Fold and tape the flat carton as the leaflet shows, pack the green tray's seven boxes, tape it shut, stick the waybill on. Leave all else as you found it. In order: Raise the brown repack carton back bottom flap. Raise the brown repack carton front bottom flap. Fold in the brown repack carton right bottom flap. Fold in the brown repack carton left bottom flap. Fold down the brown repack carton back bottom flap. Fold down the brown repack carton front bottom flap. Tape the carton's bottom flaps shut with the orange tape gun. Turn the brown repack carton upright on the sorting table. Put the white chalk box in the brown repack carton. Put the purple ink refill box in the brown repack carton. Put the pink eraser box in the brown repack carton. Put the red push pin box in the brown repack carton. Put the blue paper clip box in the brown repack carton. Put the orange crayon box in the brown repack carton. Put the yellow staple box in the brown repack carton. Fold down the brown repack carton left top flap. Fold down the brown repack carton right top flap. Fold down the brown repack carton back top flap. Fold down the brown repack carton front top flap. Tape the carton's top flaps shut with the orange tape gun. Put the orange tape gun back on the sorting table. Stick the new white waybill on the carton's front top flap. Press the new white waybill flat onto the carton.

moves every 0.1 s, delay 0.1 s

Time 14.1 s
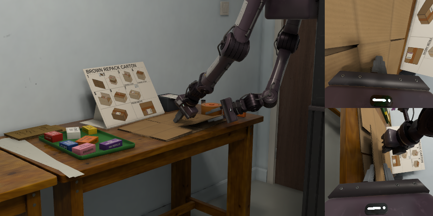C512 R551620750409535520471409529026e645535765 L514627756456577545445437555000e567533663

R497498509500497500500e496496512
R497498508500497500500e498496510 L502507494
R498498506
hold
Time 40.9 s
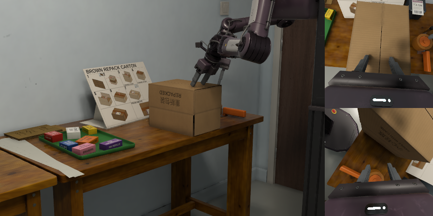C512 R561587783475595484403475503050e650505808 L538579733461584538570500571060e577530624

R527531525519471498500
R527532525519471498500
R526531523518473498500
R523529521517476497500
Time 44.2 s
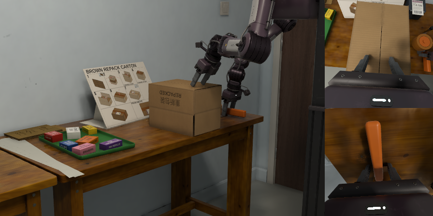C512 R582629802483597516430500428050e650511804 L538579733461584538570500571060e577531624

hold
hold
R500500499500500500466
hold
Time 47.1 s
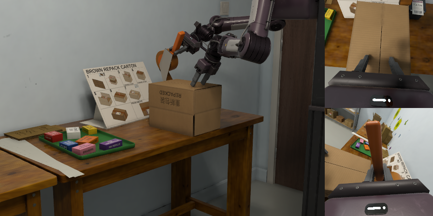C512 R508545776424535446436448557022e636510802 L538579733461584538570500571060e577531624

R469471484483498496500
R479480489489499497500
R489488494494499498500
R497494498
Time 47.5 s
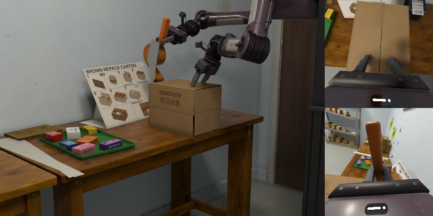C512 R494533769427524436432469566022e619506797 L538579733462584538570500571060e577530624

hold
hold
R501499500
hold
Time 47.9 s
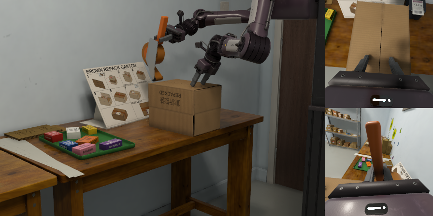C512 R493532769428523435431471566022e617505796 L538579733461584538570500571060e577530624

R501499500
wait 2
R501499500
hold
R501500500
R500505500
R500512501499500500500
R499521501498500499500
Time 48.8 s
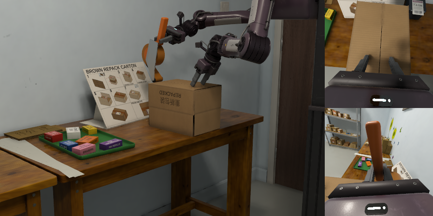C512 R493534769428523435431471566022e617505796 L538579733461584538570500571060e577530624

R500527502498501497500
R502524499498501497500
R504518497499500498500
R508510493
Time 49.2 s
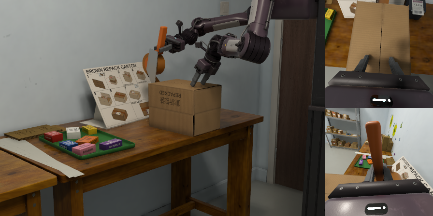C512 R493545769428524435430477568022e614505793 L538579733461584538570500571060e577530624

R511503491500500500500
R512498490499500500500
R511496489
R509490491498500498500
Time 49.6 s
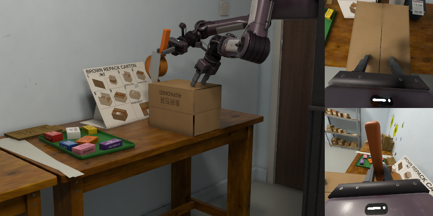C512 R497546766428523435431475568022e618509793 L538579733462584538570500571060e577530624

R507483492498499498500
R506480494498499499500
R505480494498499499500
R503482496499499498500
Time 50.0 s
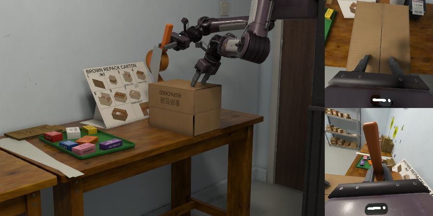C512 R498539765427523435432472567023e623511795 L538579733462584538570500571060e577530624

R502484497499500498500
R503487496499500500500
R506491494500500501500
R509495492501500502500
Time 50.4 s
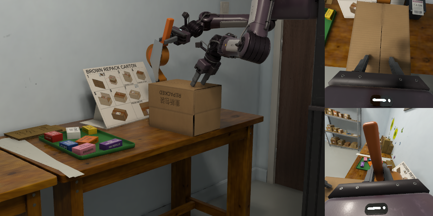C512 R499533763427523436432471567023e624510796 L538579733461584538570500571060e577530624

R512499489502500503500
R515501485502499502500
R518502482501499501500
R520505481500500500500e518507500
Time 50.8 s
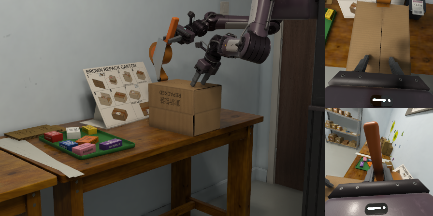C512 R504532759426522437434463565022e630513796 L538579733461584538570500571060e577530624

R519506482501500500500e518507500
R519507482502499501500e516507499
R519507482502499501500
R519507482501500500500
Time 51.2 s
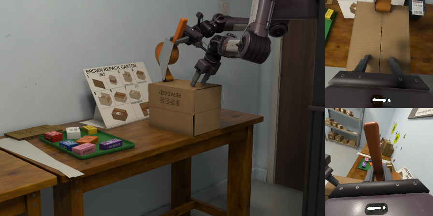C512 R512532751425521437435458564022e639517796 L538579733461584538570500571060e577531624

R518507483501500500500
R515506486501500500500
R511506490
R506505494
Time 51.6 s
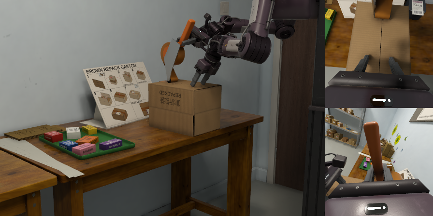C512 R519533744424521439437453562022e646519795 L538579733461584538570500571060e577531624

R503505497499499498500
hold
hold
L500502499
L498495498499500499500
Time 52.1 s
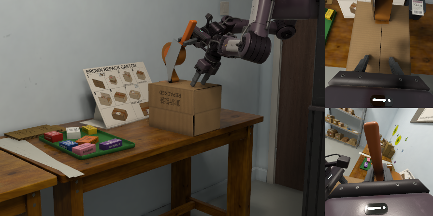C512 R520533744424521438437453562022e647519795 L538579733461584538570500571060e577531624

L490490495501503500500
L479487490503506502500
L469492485504509503500
L462497481504510504500e520503503
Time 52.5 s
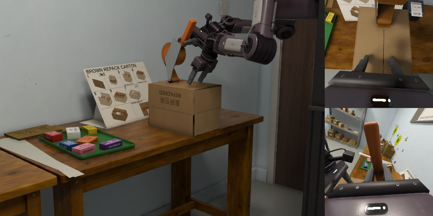C512 R520533744424520438437454562022e648520795 L533576731463583541573499568060e583531623

R501505500 L460501480505511504500e504501502
L462502481505511504500
L473505486503508502500
R502505499 L484509492502505501500
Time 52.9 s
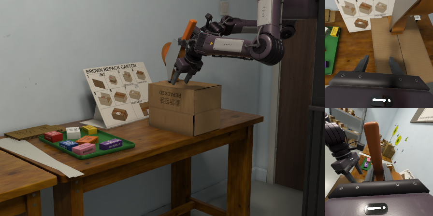C512 R520533744424520438437453562022e648519795 L515576723465578552583500555060e587532623

R505506497500500499500 L493512497
R509507493501500500500 L500512499
R517508485502500501500 L502509499
R524510479503500502500
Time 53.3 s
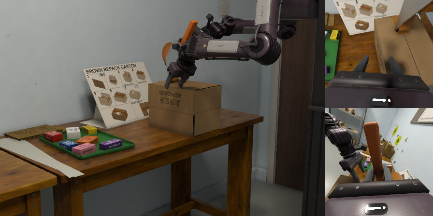C512 R521534742424520438438451561022e649520795 L511579721467576556586499551060e585531623

R527511475504500503500
R528512473504500503500
R529512472504499503500
R529512472504499503500
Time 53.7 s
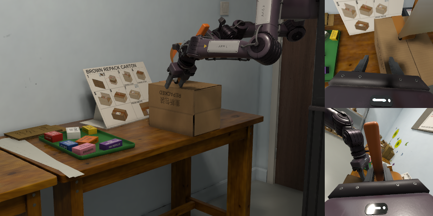C512 R532536732422518441443441557022e659522792 L511579721467575557586498551060e585531623

R529511473504500502500
R529511473504499502500
R529511473503499502500
R529510472503500502500
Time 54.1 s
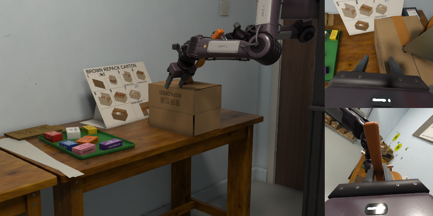C512 R544539720420517442449431551022e670523789 L511579721467575557586498551060e585532623

R529510472503500502500
R529510472503499502500
R529510472503499502500
R529510473503499502500
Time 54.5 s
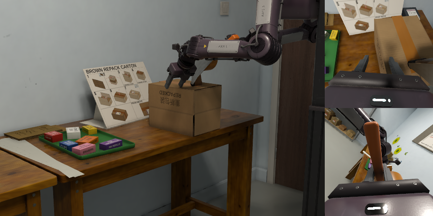C512 R556542708419515443454424546022e679523784 L511579721467575557586498551060e585532623

R528509474503499502500
R526508475503500502500
R521508479504500503500
R516508484505499504500
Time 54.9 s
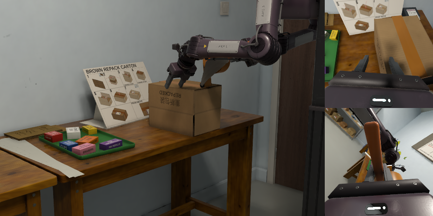C512 R568546697418513445460417540022e686523779 L511579721467575557586498551060e584532623

R512508489505499505500
R508506491505500507500
R507508493504500505500
R507509494504500504500
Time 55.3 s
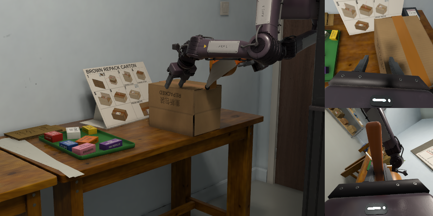C512 R574550691417511445466412533022e688523776 L511579721467575557586498551060e585532623

R505511496
R501510499501500502500
R498507502
R496501504501500501500
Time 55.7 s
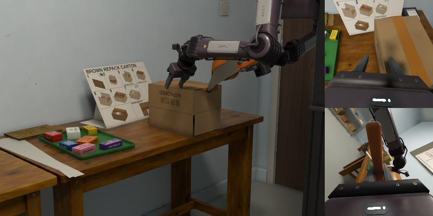C512 R576555690417510445469410530022e688524775 L511579721467575557586498551060e585532623

R495498504
R495497505
R496497504
R496497504
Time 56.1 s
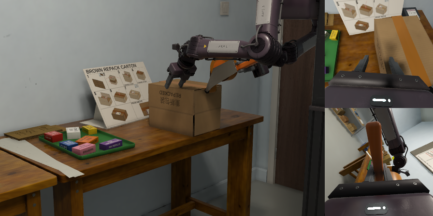C512 R575555691417511445468410531022e688524775 L511579721467575557586498551060e585532623

hold
R497498504
hold
hold
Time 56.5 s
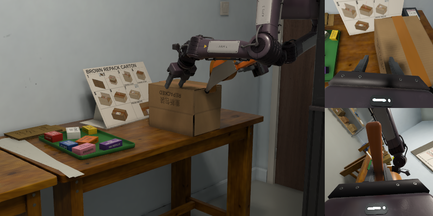C512 R574554691418511444467411531022e688524776 L511579721467575557586498552060e585532623

R497500504
R496501504
R495506504
R495510505
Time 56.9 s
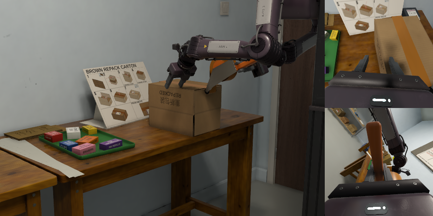C512 R574555691418511444467411532022e687524776 L511579721467575557586498552060e585532623

R495512505502501503500
R495511506501501502500
R492502509499501498500
R488492512496501495500
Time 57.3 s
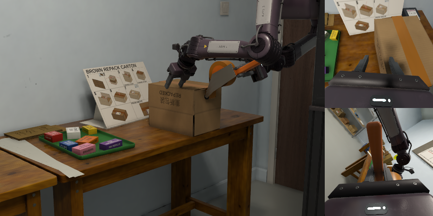C512 R573560692418511444465413534022e686525775 L511579721467575557586498552060e585532623

R486485514493501493500
R484482516491501491500
R483482517491501491500
R484483516492501492500
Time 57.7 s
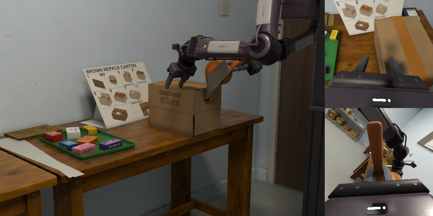C512 R568554697420516442451426546022e685524778 L511579721467575557586498552060e585532623

R487487513494501494500
R490490509496501496500
R494494506
R497497504501501502500
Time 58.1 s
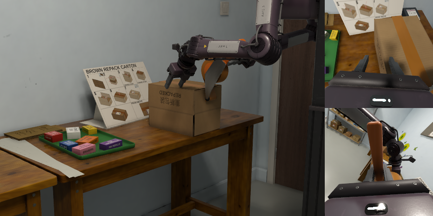C512 R563549702422519440443438554022e682524781 L511579721467575557586498552060e585532623

hold
R498498502
L501508499497500501540
R501496500 L501505498497500501540
R505493499 L500500497497500501540
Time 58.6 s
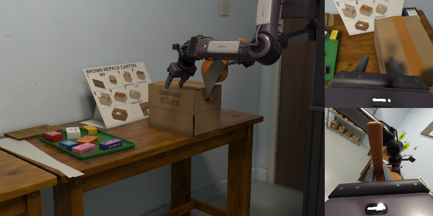C512 R563549702422519440443438554022e682524781 L511579721467575557586498552060e585532623

R511489496503500503500 L498492496499501501540
R513483493504498504500 L497484496501503502539
R508474494506495507500 L493481497505505505500
R497465500510492510500 L491484499509508507500
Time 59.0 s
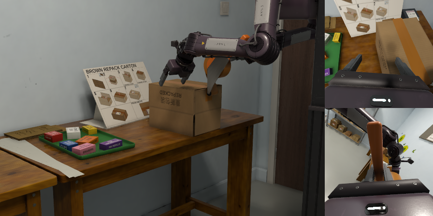C512 R567544700422519440445433550022e685522782 L509575720467574559587500549100e584531622

R485458506513489513500 L488489501513511508500
R478456512516488516500 L486491503515513509500
R476458518517489517500 L486492503516513510500
R478462523517491517500 L487492503517513510500
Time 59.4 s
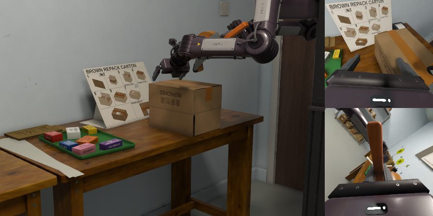C512 R560525704429517431454415526022e675520790 L503570721471556577594503533110e581529619

R483474531516494515500 L490492503517514509500
R488488539515498513500 L490491503517514508500
R494505544513503509500 L491492504516513506500
R500518546510506506500 L493493504515513504500
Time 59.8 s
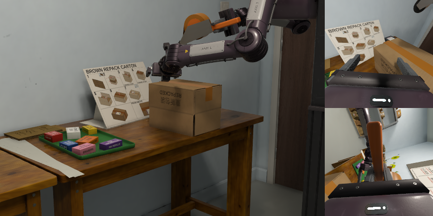C512 R552517719431520431471404501022e667513801 L497567722484531594599509514110e574528620

R505528545509508502500 L495494505513512503500
R507533544509510500500 L496495505511512503500
R509536541508510499500 L498496504508512502500
R511538540508509497500 L499497503506511501500
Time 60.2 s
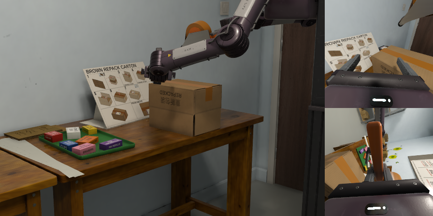C512 R554530739422528444472404492022e678505804 L495565725501512599599512497110e559525626

R512539539510509496500 L501498503505510501500
R512539538511509495500 L502497503503510502500
R512541537511508493500 L504497503501509502500
R513541536512507493500 L504497502500508501500
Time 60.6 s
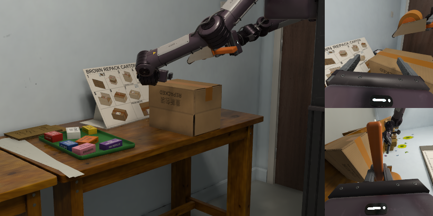C512 R559548756418541460462409483022e685498805 L494564726516506598597515483110e545517634

R514542536513506492500 L504497501500508501500
R514542535514504490500 L503497500499508501500
R514543534515503489500 L505497500498508501500
R515544532516502488500 L505496500498508501500
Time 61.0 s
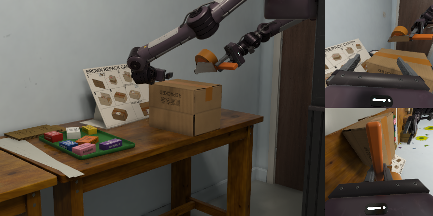C512 R565568772424560476447420470022e686497805 L495564727528507596594516471110e535510641

R516545531517500486500 L506495499497509501500
R516545529517498485500 L507495499496510502500
R516546529517497484500 L508495498494511502500
R516546527517495482500e476516499 L508493498492512501500
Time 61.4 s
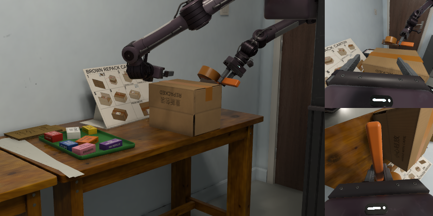C512 R571590786440580492432444452022e683501805 L497562727541513590589516457110e529503646

R516545525517494482500 L509492497490512501500
R516545524516492481500 L510491496488513501500
R516544520515492482500 L510491494487512500500
R514540517513492484500 L510491495488511500500
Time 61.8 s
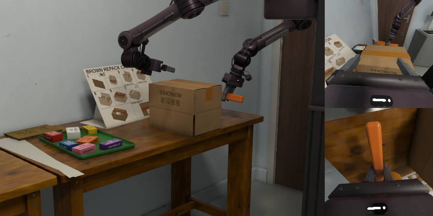C512 R578611797467594507426480435022e671509803 L500559725557528577579508439110e524493650

R511533511509494488500 L508494496490508500500
R506526507506496494500 L506495497493505500500
R504519502504498498500 L504497497
R502512500
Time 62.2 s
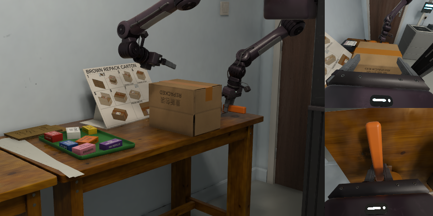C512 R582626802483597516431500428022e660515800 L502557724564537567572500431110e521485654

R501506499
R500502499
hold
R501499500499500501500
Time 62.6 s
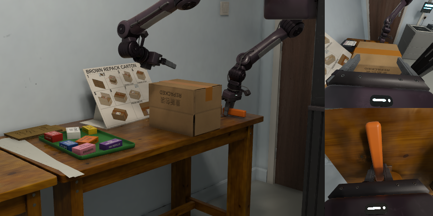C512 R582629802482597517430500428022e658517798 L502557724565537567572500431110e521485654

hold
hold
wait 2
L503498499
L504498499
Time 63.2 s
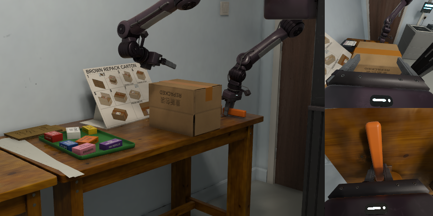C512 R582629802482597517431500428022e659517798 L502557724565537567572500431110e521485654

hold
hold
hold
R501500499499500499540
R501500499499500499540
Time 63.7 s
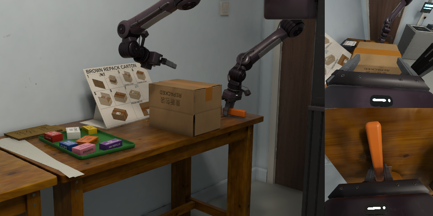C512 R582629802482597517431500428022e658517798 L502557723565537567572500431110e521485653

R501500499499500500540
R501500499499500500540
R501500499499500499540
R501499500500500500540
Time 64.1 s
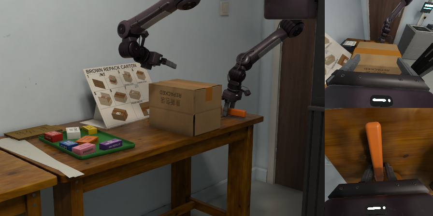C512 R582630802483597516431500428050e658517798 L502557724565537567572500431110e521485653

R501499500500500500540
R502500500500500500540
R501499500500500500540
R501499499500500500530
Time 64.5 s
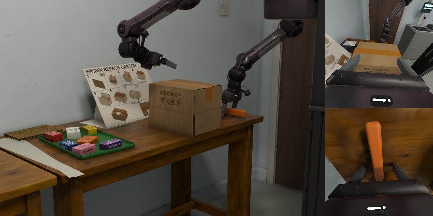C512 R582629802483597517431500428087e658517798 L502557724565537567572500431110e521485653

hold
hold
R501497500
R501492500
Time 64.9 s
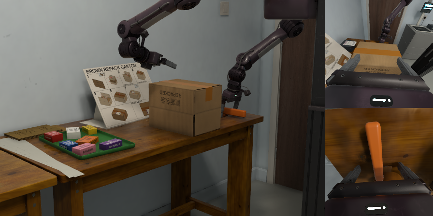C512 R582629802483597517431500428110e658517798 L502557724565537567572500431110e521485653

R501484500
R501476499499500500500
R500470496496502501500
R498468491491505503500
